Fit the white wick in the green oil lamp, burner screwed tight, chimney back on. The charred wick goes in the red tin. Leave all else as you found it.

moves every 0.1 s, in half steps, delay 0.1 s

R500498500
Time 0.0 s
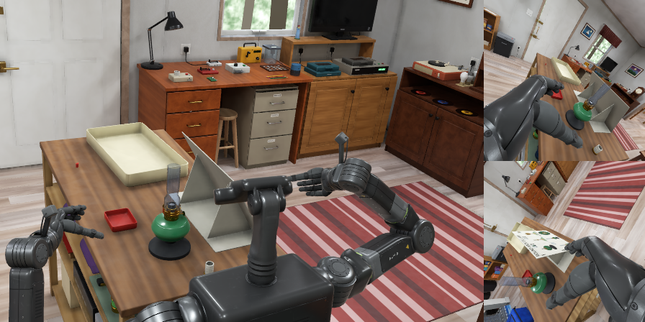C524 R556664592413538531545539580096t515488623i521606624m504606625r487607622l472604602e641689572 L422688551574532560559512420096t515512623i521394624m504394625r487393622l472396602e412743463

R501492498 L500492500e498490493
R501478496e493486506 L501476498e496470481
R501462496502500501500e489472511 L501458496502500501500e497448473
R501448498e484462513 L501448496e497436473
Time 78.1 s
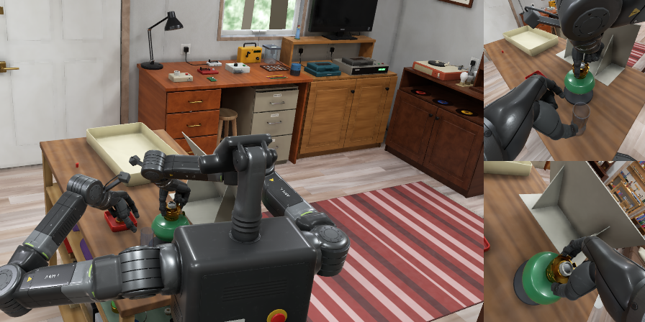C524 R467718628500600500561500579052t516513624i525581625m507581625r491540558l479540552e531664592 L444709590554584503506500400039t516490624i515417625m506457574r490460566l478461560e391706501

R502498496500500500500t499499500i500501500m500502500
R503498497500480500500t499498500i499502500m500502500
R503498499500454500500t500497500i499502500m500502500e540500523
R503498499500432500500t500493500i499506500m500506500r500500503l500500502
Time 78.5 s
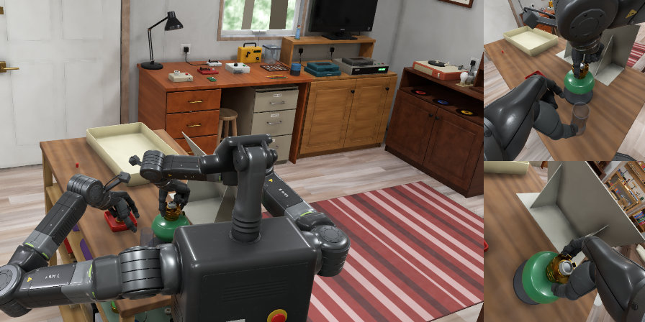C524 R467718628500600500558500582056t515512624i524583625m507584625r491539559l479540554e530664592 L444709590554584503506500400039t516490624i515417625m506457574r490460566l478461560e391706501

R504498500499416502500t500495500m500504500
R504496500500410500500i500503500
R504496500500406500500i500499500m499499500r500500502l500500502
R503498499499406502500r500500502
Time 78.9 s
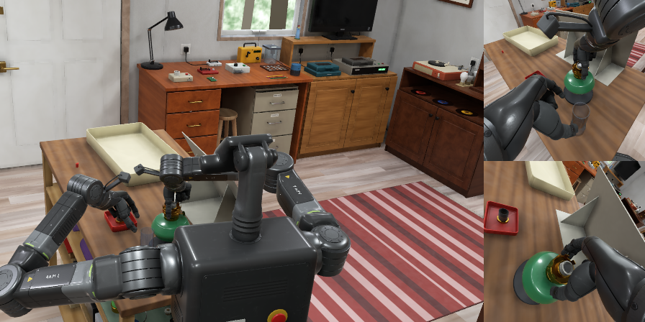C524 R467718628501600500502500600066t515507624i524588625m507588625r491539562l478540556e544663598 L444709590554584503506500400039t516490624i515417625m506457574r490460566l478461560e391706501

R503498499499406502500l500500502
R503498499499406502500t500505500i500495500m500495500r499501503l501499503
R503498499499406502500i500495500
R503496499499420502500i500495500m500495500
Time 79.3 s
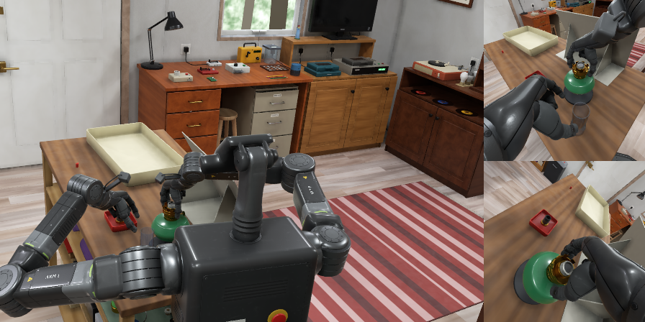C524 R467718628501600500440501580061t515509624i524585625m506585626r490540564l479539559e560664603 L444709590554584503506500400039t516490624i515417625m506457574r490460566l478461560e391706501

R503496499501444503500t500504500i500495500m500495500r500500501
R503496499499472502500t500504500m500499500
R503498499499496502500t499500500i500499500m500499500
R503500497499528502500t500513498i499494499m500493498r500501499l500500499
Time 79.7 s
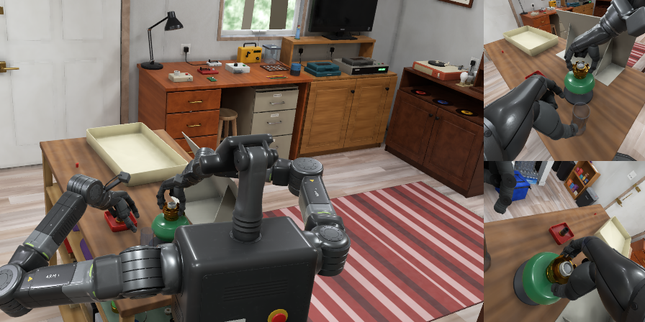C524 R467718628500600500416500555054t515512625i524581625m506582626r490540566l479539560e566668603 L444709590554584503506500400039t516490624i515417625m506457574r490460566l478461560e391706501

R503500497500564500500t502526495i499487498m500486496r500500497l500500497
R502498496500590500500t504535491i498482497m500482495l501500497
R501498498500598500500t503530493i498483498m500483496r500500497
R501498498500598500500t503528494r500500497l501501497
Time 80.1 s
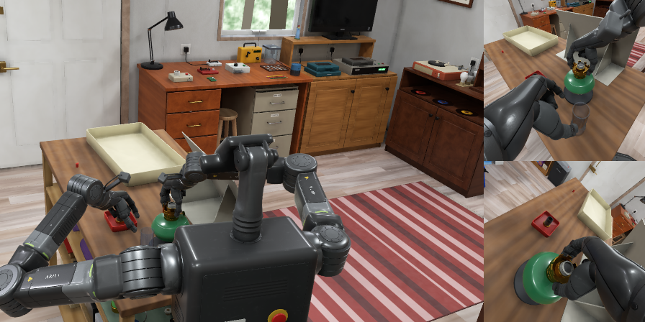C524 R467718628500600500450500586050t515515624i524581625m506581625r490540563l479539557e562665603 L444709590554584503506500400039t516490624i515417625m506457574r490460566l478461560e391706501

R501496498501600498500t503523495i499486498m500486497
R501498498501600498500t502519497i499489499m500489498r500500497
R502498496500600500500t502514498i499492499m500492499r500500497l500500498
R503498497500590500500t501510499i499494499m500494499l500500498
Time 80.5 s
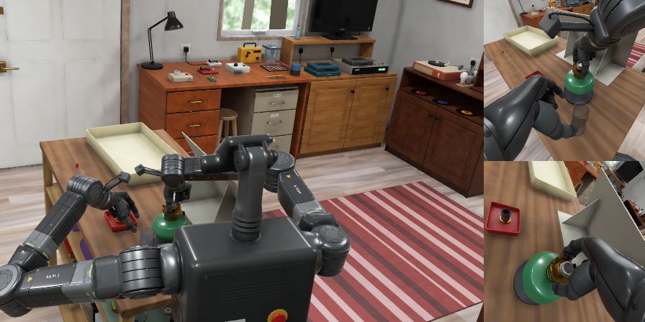C524 R467718628500600500517500599050t515514624i524580625m506580625r490540560l479540554e545662599 L444709590554584503506500400039t516490624i515417625m506457574r490460566l478461560e391706501

R503498497500576500500t501507500i499495500m500495500r500501497l500500498
R502498496499556497500t500504500i500497500m500497500r500500499l500500499
R502498496499538497500t500501500i500499500m500499500r500500501l500500501
R503498497500518500500t500500499i500501500m500501500
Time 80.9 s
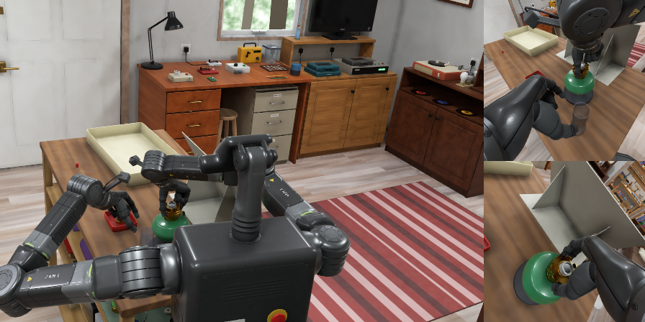C524 R467718628500600500561500579052t515513625i524581625m506581626r490540558l479540552e531665592 L444709590554584503506500400039t516490624i515417625m506457574r490460566l478461560e391706501

R503498497500502500500t500499500i500501500m500501500
R503498497500480500500t500498500i500502500m500502500
R503498497500456500500t500497500i500502500m500503499
R503498499499432502500t500493500i499506500m500507499r500500502l500500502
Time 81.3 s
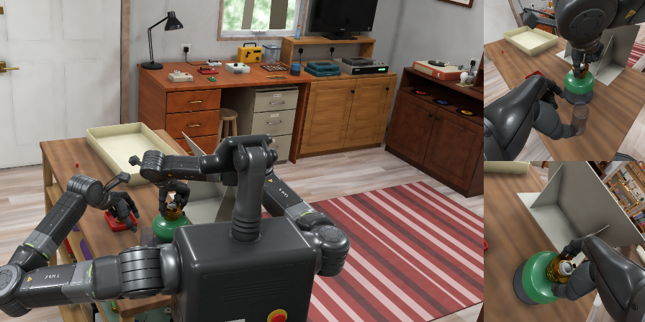C524 R467718628500600500557500582056t515512624i524584625m506583626r490540559l479540554e530665592 L444709590554584503506500400039t516490624i515417625m506457574r490460566l478461560e391706501

R504496500499416502500t500495500i499506500m500505500r500500504l500500503
R504496500502410501500i500503500m500502500l500500503
R503498499502408501500i500499500m500499500l500500503
R503498499500406500500r500500502
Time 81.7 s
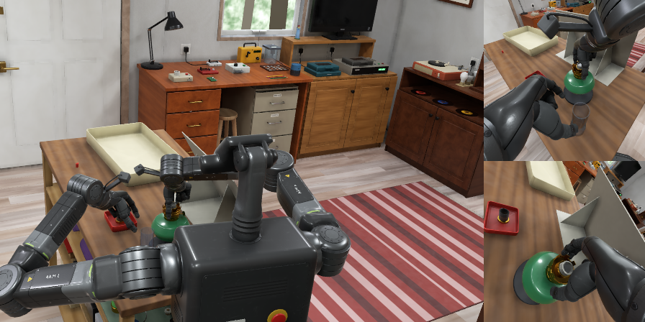C524 R467718628500600500502500600067t515506624i524589625m506588625r490540563l478540557e544662598 L444709590554584503506500400039t516490624i515417625m506457574r490460566l478461560e391706501

R503496499499406502500m500499500r500500502l500500502
R503498499499406502500t500506500i500495500m500495500r500500503l501499502
R503498499499406502500
R504498500499420502500i500495500m500495500
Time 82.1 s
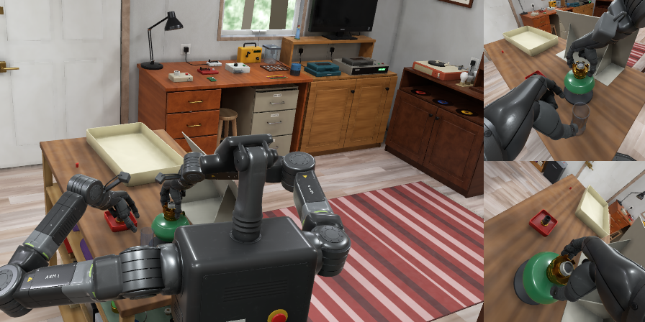C524 R467718628501600500439500579061t515509624i524585625m506585625r490540565l479539559e560663602 L444709590554584503506500400039t516490624i515417625m506457574r490460566l478461560e391706501

R504496500499446502500t500504500i500495500m500495500
R503498499499470502500t499500500i500499500m501500500
Rt500508500i500496500m500496500r500500499l500500499
Rt501521497i499490499m500490498r500500497l500500498
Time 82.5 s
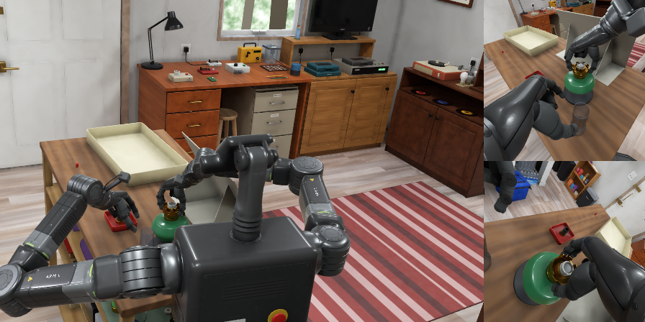C524 R467718628500600500416500554055t515512624i524582625m506582625r490540566l479539560e567667603 L444709590554584503506500400039t516490624i515417625m506457574r490460566l478461560e391706501

R503496499500500500500t503534492i499483498m499484496l501500497
Rm500484496r500500497
Ri498482497m500482496r500500497l501501497
Rt502526494i498485498m500485497
Rt502521496i498488499m500488498r500500497l500500498
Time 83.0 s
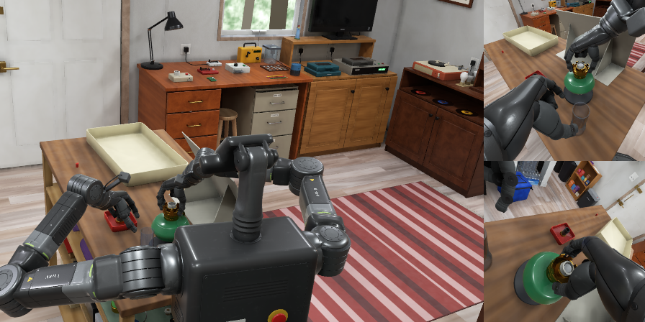C524 R468718628500600500416500554050t515516624i524580625m506581625r491540562l480539556e567667603 L444709590554584503506500400039t516490624i515417625m506457574r490460566l478461560e391706501

R503498499t501515498i499491499m500492499r499500497l500500498
R504498500t501512498i499494499m500494499l500500498
Rt501509499i499495499m500495499r500501497l500501498
Rt501507499i499496499m501496499
Rt501508499i499495500m500495499r500502499l500501499
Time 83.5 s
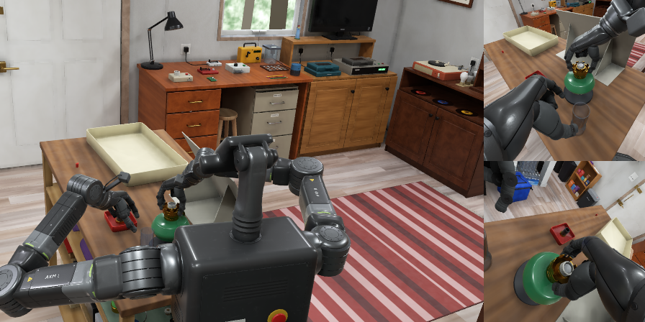C524 R467718628500600500416500554051t515514624i524580625m506581625r490540558l479540553e567667603 L444709590554584503506500400039t516490624i515417625m506457574r490460566l478461560e391706501

Rt501513499i499493500m500493499l500501499
Rt501518497i499490499m500490498r499502499
R503498499500506500500t501520497i499489499l500501499
R503498499500518500500t501519497
R503498499500548500500t500517497i498491499r500501499
R503498499500578500500t500516498m500491498
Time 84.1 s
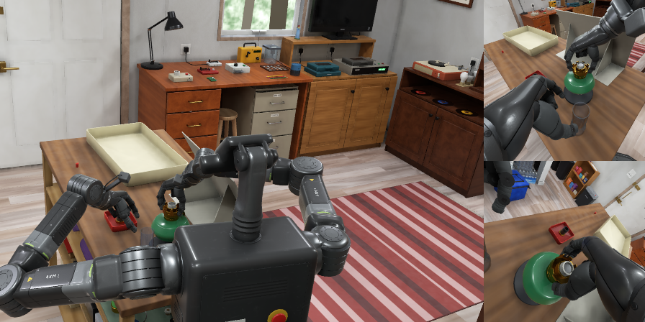C524 R468718628500600500419500558050t515515624i525580625m506581625r490542556l478542551e566667603 L444709590554584503506500400039t516490624i515417625m506457574r490460566l478461560e391706501

R503498499500592500500t500515498i498492499m500492498
R503498499500596500500t500514498
R503498499500598500500
R503496499500598500500m500493499
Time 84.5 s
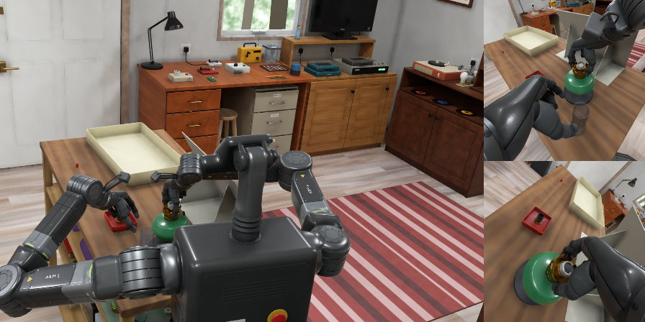C524 R467718628500600499466501594051t515514624i524580625m506581625r490543556l478542551e556662602 L444709590554584503506500400039t516490624i515417625m506457574r490460566l478461560e391706501

R503496499501598498500e408512471
R503496499501596498500e407532468
R503498497501582498500
R505498498500564500500t500512499i499494500m500494499
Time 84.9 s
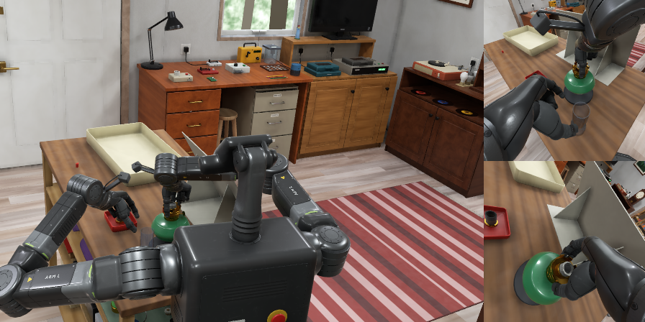C524 R467718628500600500534501594051t515514624i524580625m506581625r490543556l478542551e538665596 L444709590554584503506500400039t516490624i515417625m506457574r490460566l478461560e391706501

R503498497500544500500t500504500i500498500m500498500
R504498495500526500500t500499500i500501500m500501500
R503498497t500499500i500501500
R503498497500494500500t500498500i500502500m500502500
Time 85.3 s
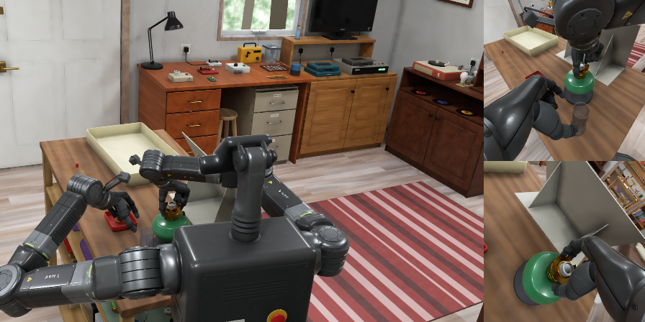C524 R467718628500600500564500577053t515513624i524581626m506581625r490543556l478542551e529667592 L444709590554584503506500400039t516490624i515417625m506457574r490460566l478461560e391706501

R503498499500466500500t500498500i500502500m500502500
R503496499500442500500t500494500i499505500m500506500r500499501l500499501e551498528
R504496500500424500500t500495500m500505500r500500503l500500503
R504498500500412500500m500503500r500499504l500499504
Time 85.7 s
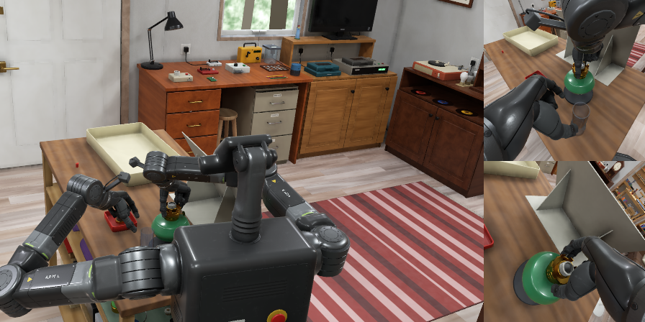C524 R467718628500600500548500588059t515510624i524584626m506584625r490543556l478542551e534666595 L444709590554584503506500400039t516490624i515417625m506457574r490460566l478461560e391706501

R504498500501406503500r500497504l501497504
R503498497499406502500m500499500r500498506l501498505
R503498497499406502500
R503498499500406500500t500503500i500498500m500497500r500500505l500500503
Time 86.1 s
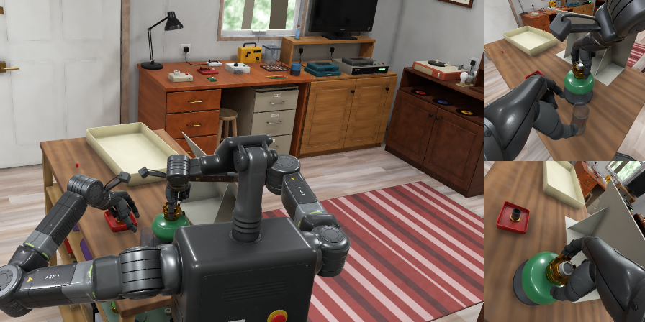C524 R468718628500600500485500599065t515507624i523587626m506587625r490540562l479539556e551665601 L444709590554584503506500400039t516490624i515417625m506457574r490460566l478461560e391706501

R503498499499408502500t500505500i500496500m500495500
R503498499499412502500m500495500
R503498499499432502500t500505500i500496500m500495500
R502498501499456502500t500504500i500496500m500495500
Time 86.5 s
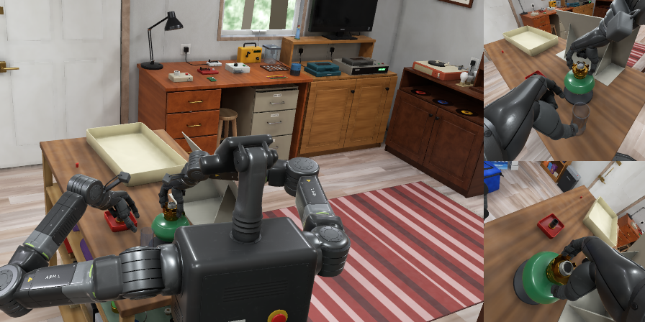C524 R468718628501600500428501570058t515510624i523584626m506583625r490540566l478539559e564668603 L444709590554584503506500400039t516490624i515417625m506457574r490460566l478461560e391706501

R501496498499484502500t500504500i500495500m500500499
R502496496499510502500t500505500i500498500m500497500
R503498497500548500500t501519497i500492499m500491498r500500497l501501498
R503498497500578500500t503531493i499486498m500484496
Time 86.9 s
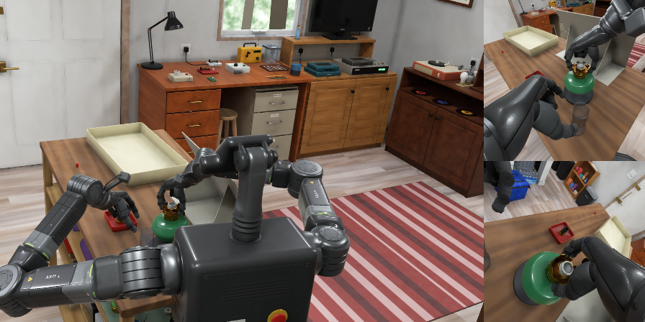C524 R468718628500600500418500558053t515513624i524581626m506582625r490540566l478539559e566670604 L444709590554584503506500400039t516490624i515417625m506457574r490460566l478461560e390706501

R501498498500594500500t503534491i498483497m500482495r500500497l501501497
R501498498500600500500t503530492m500482495r500500497
R500496500502600501500t503525495i498486498m500485497r500500497l500500498
R502496501503598499500t503520497i499489499m500488498r500500497l500500498
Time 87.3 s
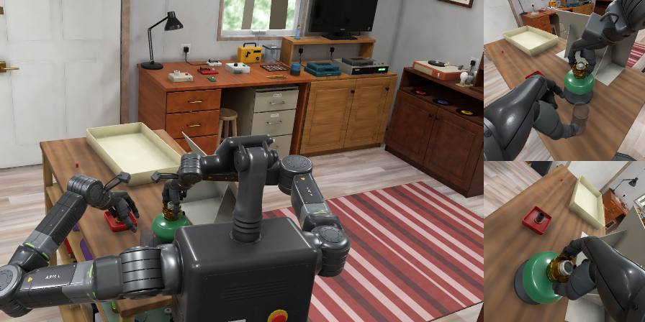C524 R468719628500600499466501594049t514516624i524581625m506580625r490540563l479540556e556666602 L444709590554584503506500400039t516490624i515417625m506457574r490460566l478461560e390706501

R503496499501598498500t503515498i499492499m500491498r500500497l500500498
R503496499501596498500t502512499i499494500m500493499l500501498
R501496498501584498500t501509499i499496500m500494499r500501497l500501498
R501496498501568498500t501506500i499497500m500496500
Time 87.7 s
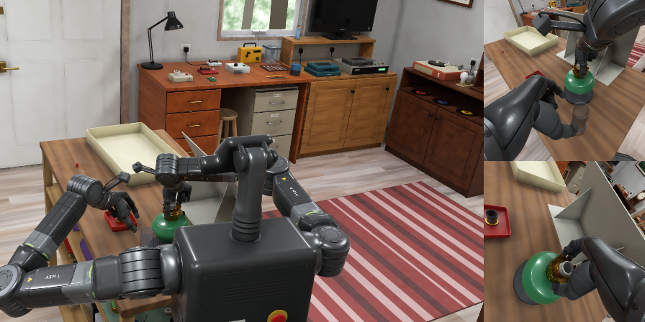C524 R467718628500600499532501595051t515514624i524580625m506580625r490540560l479540554e539665597 L444709590554584503506500400039t516490624i515417625m506457574r490460566l478461560e391706501

R503498497500546500500t501502500i500499500m500499500r500500501l500499500
R503498497500528500500t501500500i501500500m500500499l500499501
R503498497500510500500t501499500i500501500m500501500
R503498499502494501500t500499500i500502500m500502500
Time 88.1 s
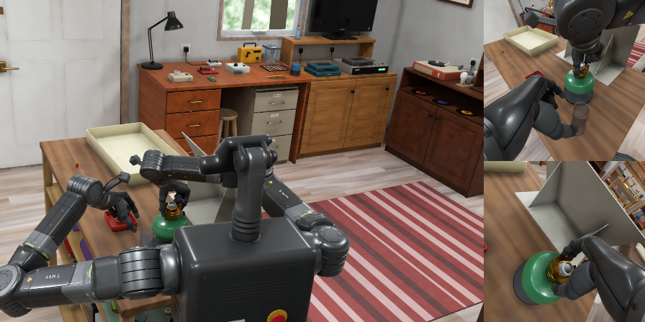C524 R467718628500600499564501577053t515513625i524581626m506581626r490540559l478540553e529667592 L444709590554584503506500400039t516490624i515417625m506457574r490460566l478461560e391706501

R503496499502468501500t500498500i499502500m500502500
R503496499500444500500t500493500i500505500m500505500r500500501l500500501
R504498500500424500500t500494500m500506500r500500502l501499502e568496534
R504498500500412500500i500503500m500503500r500499503l501498503
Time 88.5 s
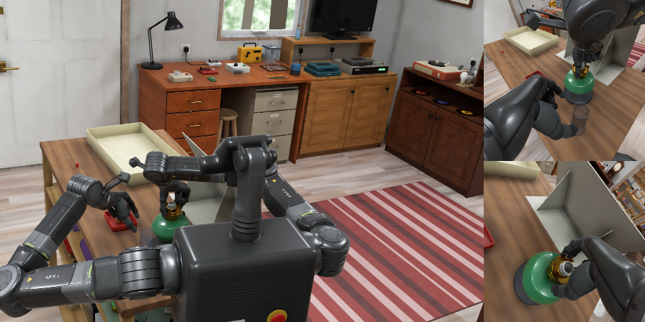C524 R467718628500600500547500588058t515510625i524584626m506584625r490540560l478540554e534665595 L444709590554584503506500400039t516490624i515417625m506457574r490460566l478461560e391706501

R505498498500408500500t500499500r500500502
R503498497500408500500r500500502l500500502
R503498497499406502500r500500502l500500502
R503498499499406502500t500502500i500498500m500497500r500500503l500501503
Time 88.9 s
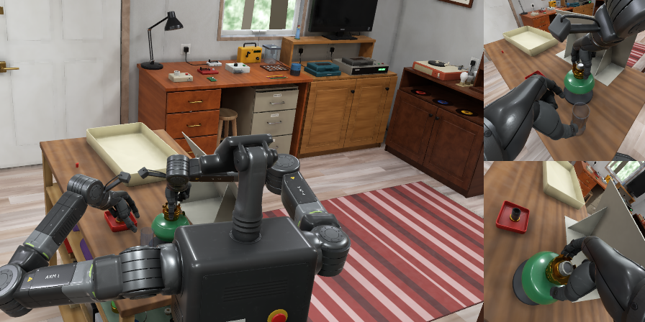C524 R468718628501600500485500599066t515506625i524587626m506587625r491540563l479538557e551665601 L444709590554584503506500400039t516490624i515417625m506457574r490460566l478461560e391706501

R504498500499406502500t500504500i500496500m500495500
R503498499499410502500t500507500i500493500m500493500
R502496501499432502500t500510500
R502498501499458502500t500504500i500500499m500499500
